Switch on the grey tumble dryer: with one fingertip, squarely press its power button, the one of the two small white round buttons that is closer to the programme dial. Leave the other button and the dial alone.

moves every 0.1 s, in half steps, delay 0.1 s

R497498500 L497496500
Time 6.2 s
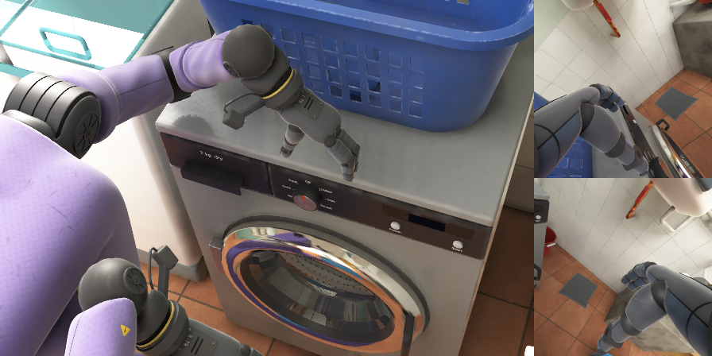C554 R466708326499600500592501460083t517489604i526592607m507592607e433656260 L496711406499600500408499540082t517511604i526408607m507408607e435713458

L492504499504502502500
L482516500511506507500
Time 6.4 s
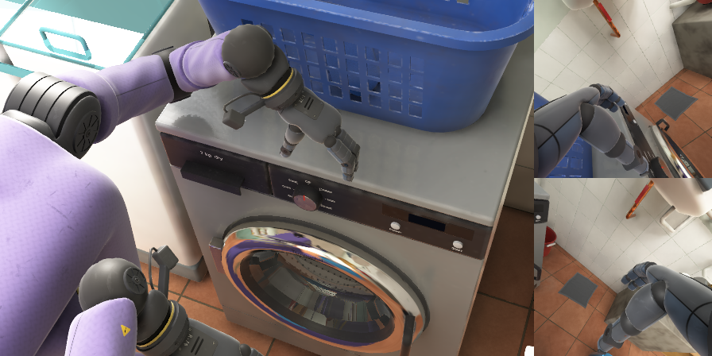C554 R466708326499600500592501460083t517489604i526592607m507592607e433656260 L496711406499600500408499540082t517511604i526408607m507408607e435713458

L469534500519510513500
L458554499524516517500
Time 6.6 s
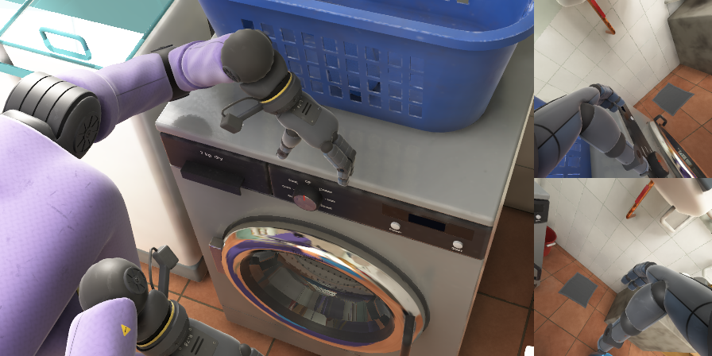C554 R466708326499600500592501460083t517489604i526592607m507592607e433656260 L493714406496600505410494543082t517511604i526408607m507408607e435712459

L450574499524518514500
L447588502523518509500
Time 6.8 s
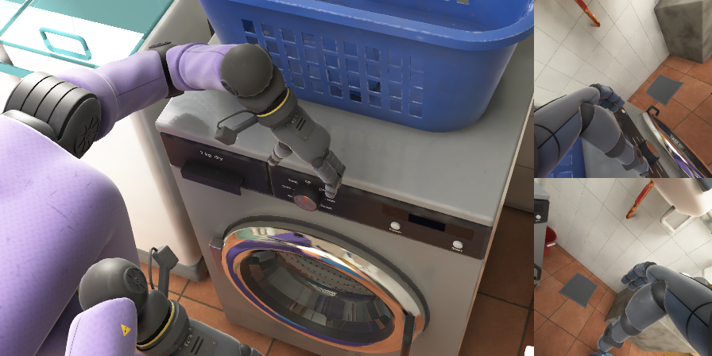C554 R466708326499600500592501460083t517489604i526592607m507592607e433656260 L488721407490598515413484547082t517511604i526408607m507408607e433712460

L450596502518518500500
L459602500512518493500
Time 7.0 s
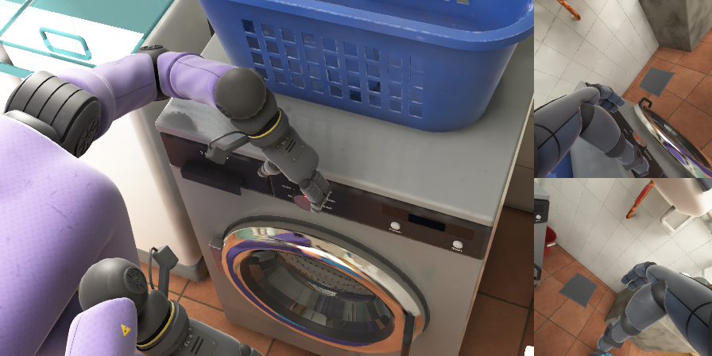C554 R466708326499600500592501460083t517489604i526592607m507592607e433656260 L484728407489597522416479550082t517511604i526408607m507408607e428713461

L467602498507514484500
L478600495506510472500
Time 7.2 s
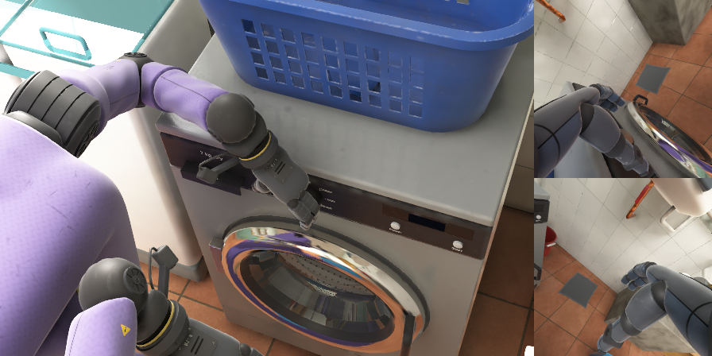C554 R466708326499600500592501460083t517489604i526592607m507592607e433656260 L479742407494596527420479556082t517511604i526408607m507408607e418716460

L492584491505506465500
L508566488504502463500
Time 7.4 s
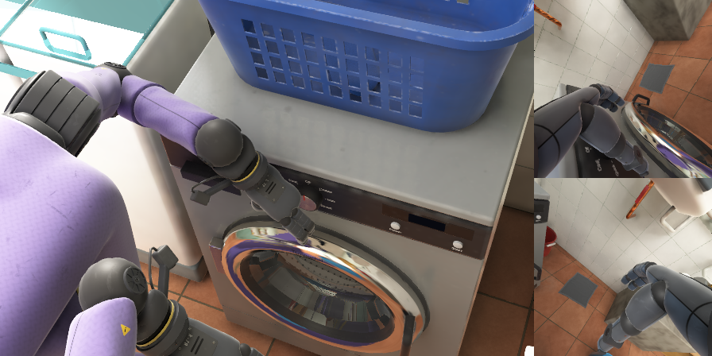C554 R466708326499600500592501460083t517489604i526592607m507592607e433656260 L478753406506596529419487558082t517511604i526408607m507408607e407719459

L523546484505498462500
L532534482508494462500
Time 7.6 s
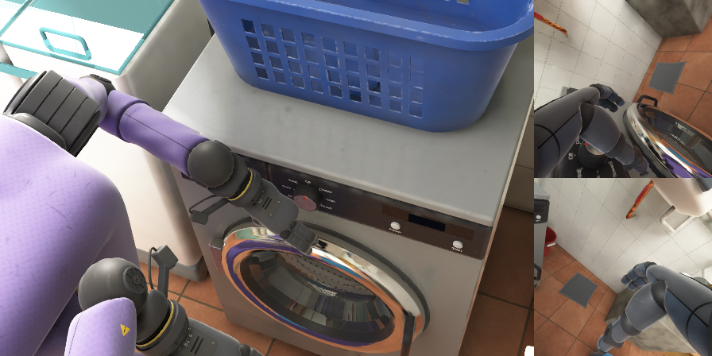C554 R466708326499600500592501460083t517489604i526592607m507592607e433656260 L480759405518594530418497558082t517511604i526408607m507408607e399722455

L538520480511490463500
L540510480513486466500
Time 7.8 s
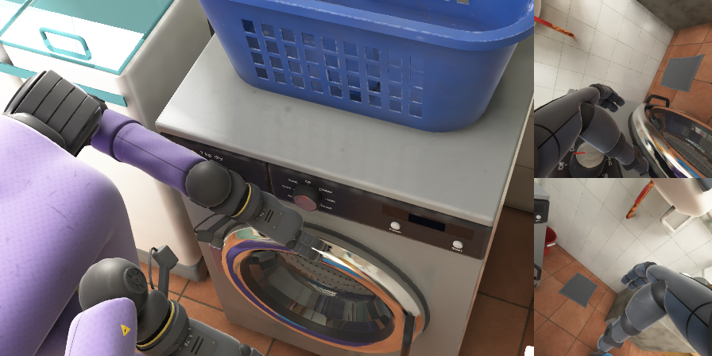C554 R466708326499600500592501460083t517489604i526592607m507592607e433656260 L484763403530589534417507555082t517511604i526408607m507408607e394727449

L543504480516484469500
L543498480521482472500
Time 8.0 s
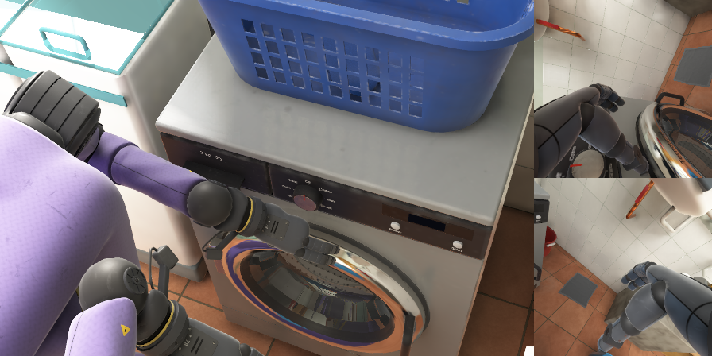C554 R466708326499600500592501460083t517489604i526592607m507592607e433656260 L488763402537585539416513552082t517511604i526408607m507408607e392732441

L540496483524482475500
L536494484523480478500e529532438
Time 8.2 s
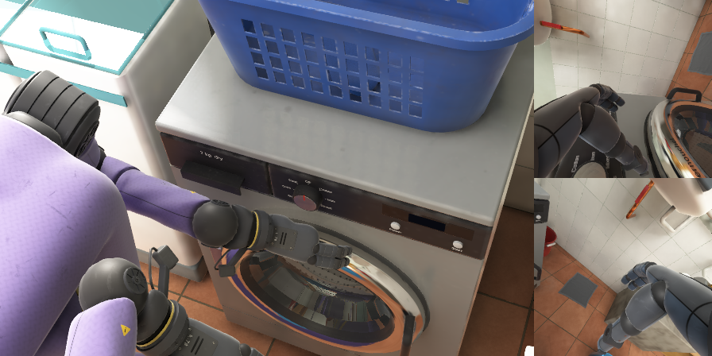C554 R466708326499600500592501460083t517489604i526592607m507592607e433656260 L494763399543575550414519547082t517511604i526408607m507408607e393738432

L534494485525478480500e540524451
L534494488527476483500e551520461
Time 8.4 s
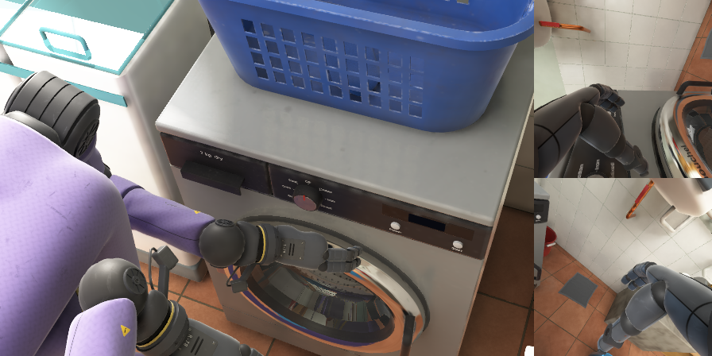C554 R466708326499600500592501460083t517489604i526592607m507592607e433656260 L497763398544570557412521543082t517511604i526408607m507408607e395741424

L528494490527476486500e559516475
L525494493527476486500e560512479
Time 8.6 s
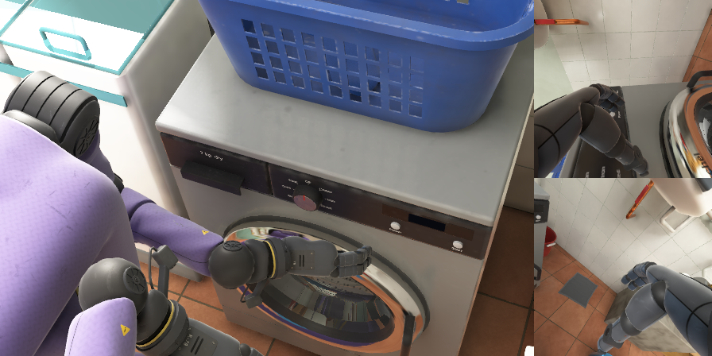C554 R466708326499600500592501460083t517489604i526592607m507592607e433656260 L501763397543561567410523537082t517511604i526408607m507408607e400744420

L523496494528476487500e553510467
L521498494528476490500e556508467
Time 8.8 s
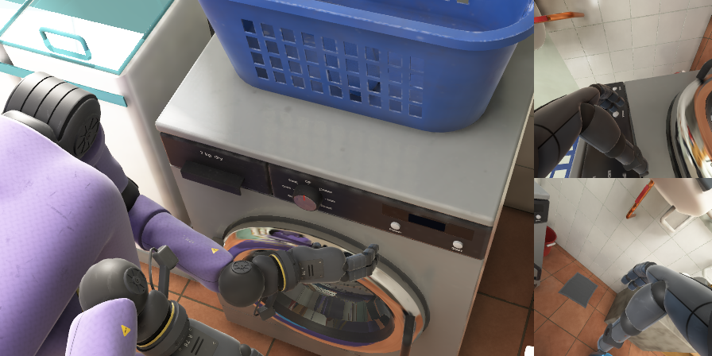C554 R466708326499600500592501460083t517489604i526592607m507592607e433656260 L504762396538549579408524530082t517511604i526408607m507408607e407745418

L518500493526476491500e558504470
L517500496528476490500e564500474
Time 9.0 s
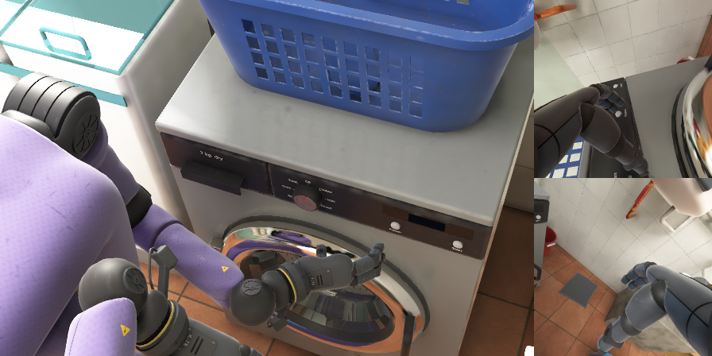C554 R466709326499600500592501460083t517489604i526592607m507592607e433656260 L506762395532539586406525524082t517511604i526408607m507408607e412746414

L512500498525480493500e553498477
L506500501517484496500e536498478
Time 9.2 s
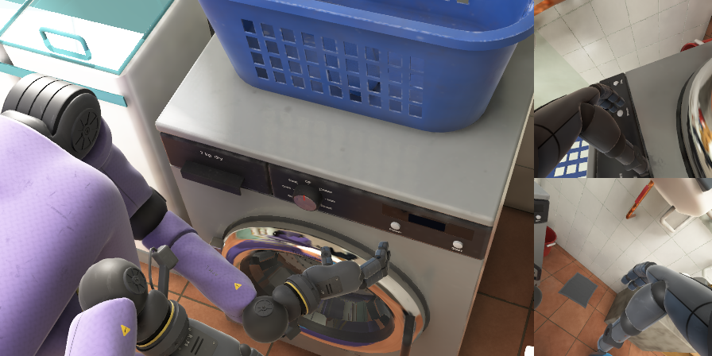C554 R466708326499600500592501460083t517489604i526592607m507592607e433656260 L508762395526529592405526519082t517511604i526408607m507408607e419746411

L503498500509490498500
L500498500504496499500
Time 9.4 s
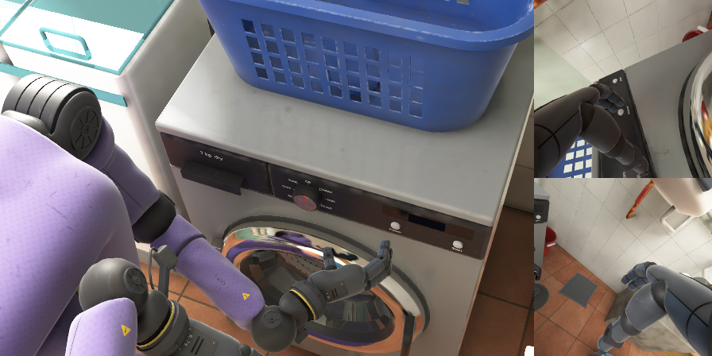C554 R466708326499600500592501460083t517489604i526592607m507592607e433656260 L509762395521523595405526515082t517511604i526408607m507408607e423746409

hold
hold
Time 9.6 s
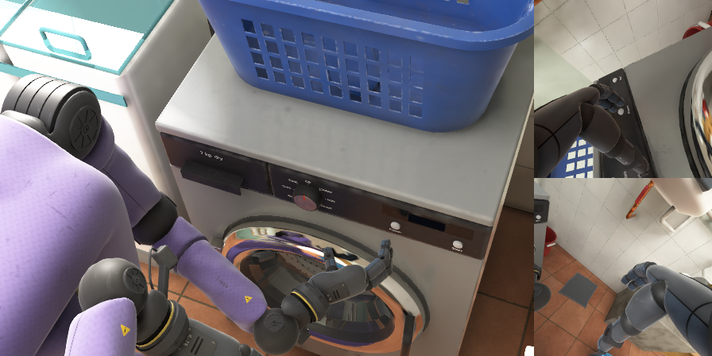C554 R466708326499600500592501460083t517489604i526592607m507592607e433656260 L509762395520522595405526514082t517511604i526408607m507408607e423746408

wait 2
L497496500
L496494498
hold
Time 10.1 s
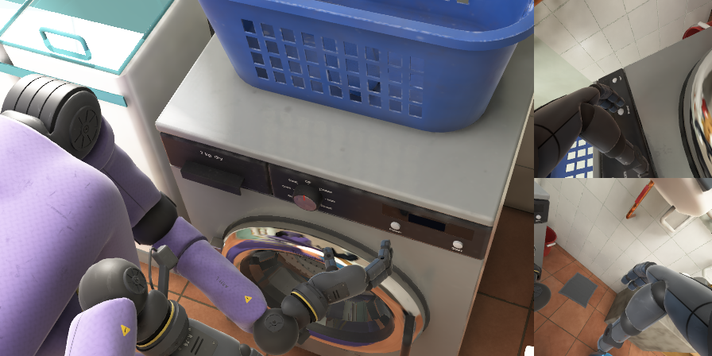C554 R466708326499600500592501460083t517489604i526592607m507592607e433656260 L509762395521522595405526515082t517511604i526408607m507408607e423746408

hold
L498496501
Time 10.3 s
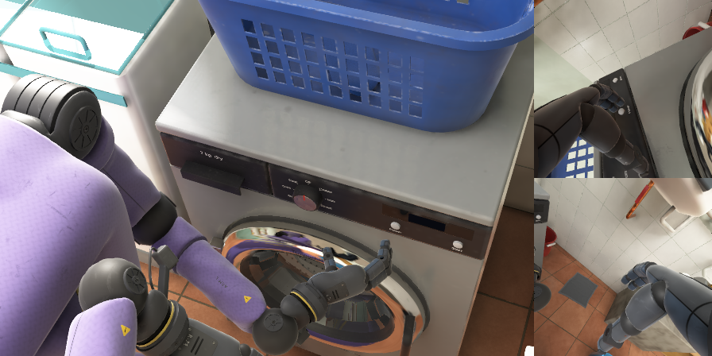C554 R466708326499600500592501460083t517489604i526592607m507592607e433656260 L509762395521522595405526515082t517511604i526408607m507408607e423746408

L505498509
L511500520
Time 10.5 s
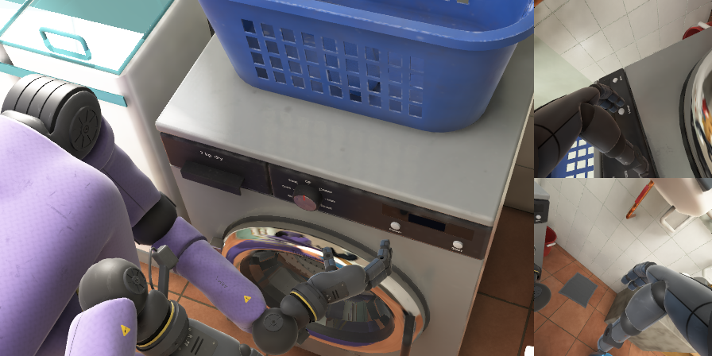C554 R466708326499600500592501460083t517489604i526592607m507592607e433656260 L509762395521522595405526515082t517511604i526408607m507408607e423746408

L513500523
L511498522
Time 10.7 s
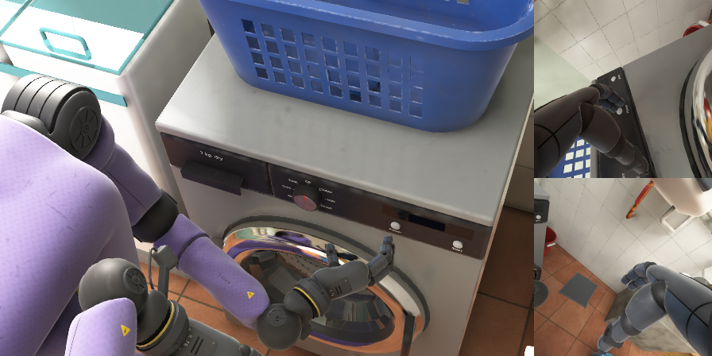C554 R466708326499600500592501460083t517489604i526592607m507592607e433656260 L510762398521522595405526514082t517511604i526408607m507408607e424745409

L508496519
L505496516
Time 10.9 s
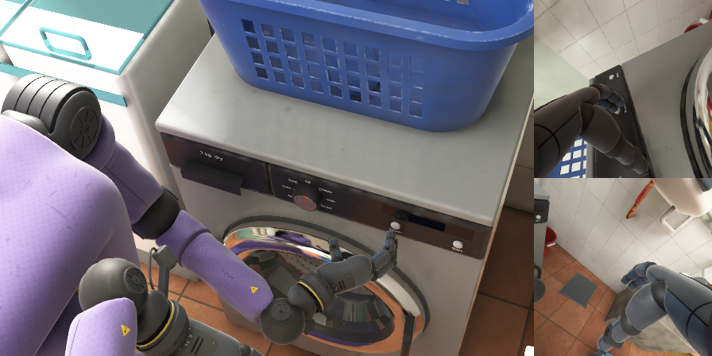C554 R466708326499600500592501460083t517489604i526592607m507592607e433656260 L511762400521522595405526515082t517511604i526408607m507408607e424745411

L503496513
L503498510
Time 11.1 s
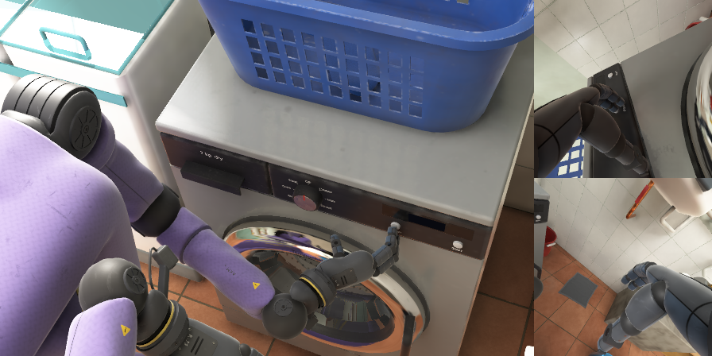C554 R466708326499600500592501460083t517489604i526592607m507592607e433656260 L512762402521522595405526515082t517511604i526408607m507408607e425745412

L502498509
hold
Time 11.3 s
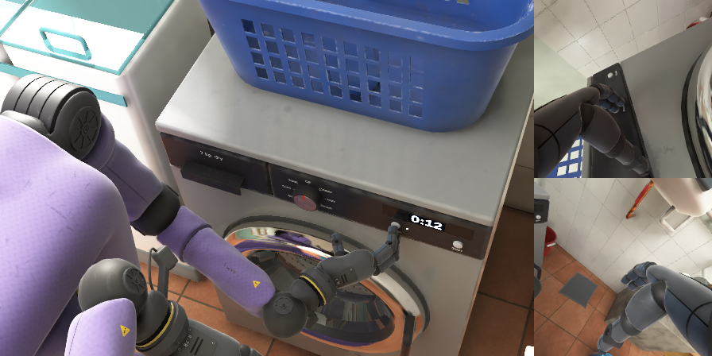C554 R466708326499600500592501460083t517489604i526592607m507592607e433656260 L513762402521522595405526515082t517511604i526409607m507409607e425745412

hold
L493496488m500499500
L485498469
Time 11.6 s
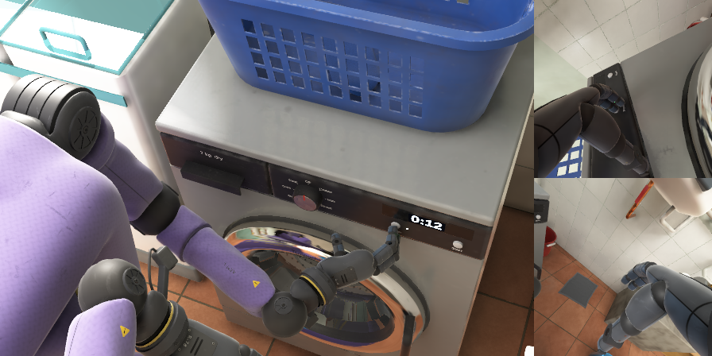C554 R466708326499600500592501460083t517489604i526592607m507592607e433656260 L513762402522522595405526516082t517511604i526409607m507409607e425745413

L474498446e503504469
L469496430e513502469
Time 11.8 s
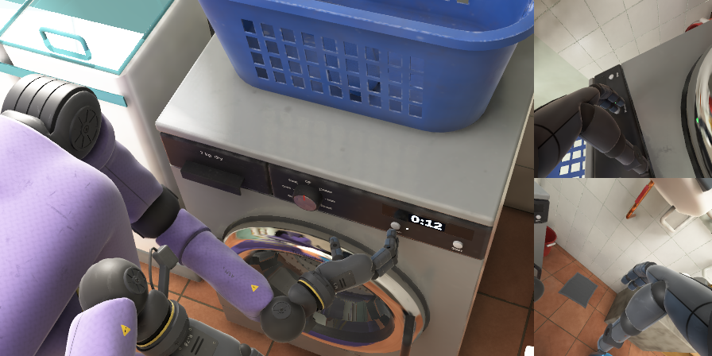C554 R466708326499600500592501460083t517489604i526592607m507592607e433656260 L511763399521522595405526515082t517511604i526408607m507408607e424745410

L463496420e510504458
L462498415e501504445
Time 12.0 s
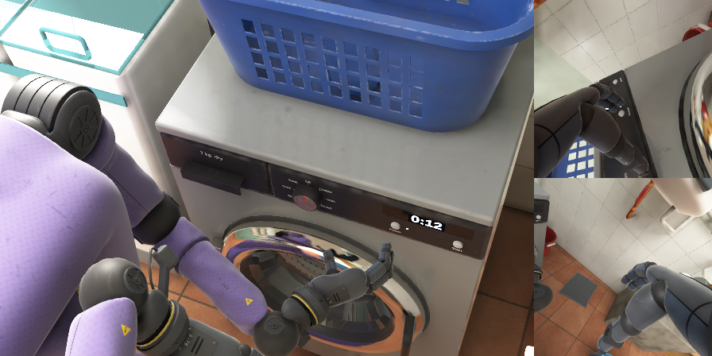C554 R466708326499600500592501460083t517489604i526592607m507592607e433656260 L508762392521522595405526515082t517511604i526408607m507408607e425745407

L465498425
L473498442
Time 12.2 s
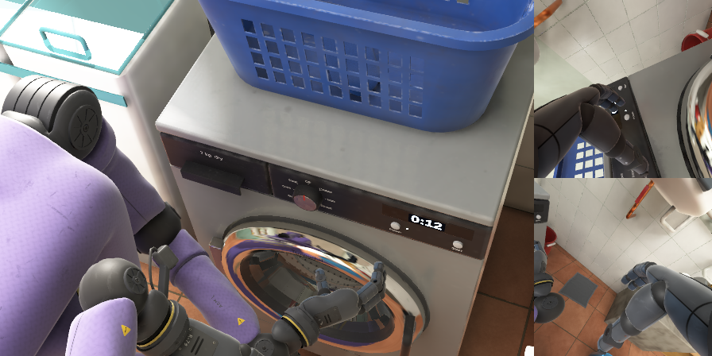C554 R466709326499600500592501460083t517489604i526592607m507592607e433656260 L505763385521522595405526515082t517511604i526408607m507408607e425746402

L485498469
hold
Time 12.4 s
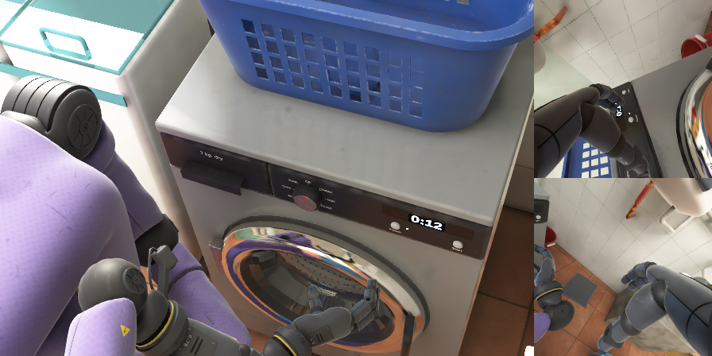C554 R466708326499600500592501460083t517489604i526592607m507592607e433656260 L501762376521522595405526515082t517511604i526408607m507408607e424746397

hold
hold
